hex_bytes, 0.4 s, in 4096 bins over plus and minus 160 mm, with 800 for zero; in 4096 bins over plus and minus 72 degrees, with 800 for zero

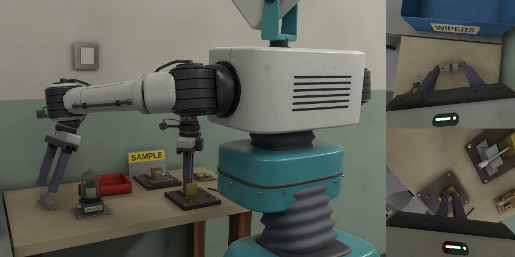R -7 411 1212, 0 100 -1, 23 1 97, 12. L -423 383 1113, -27 93 -26, -68 0 73, 72. Base. Camera 1249, 0 18 98, 100 -2 0

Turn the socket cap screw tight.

8028058007F67FA6EBFEF8008008008008008006F8800800800
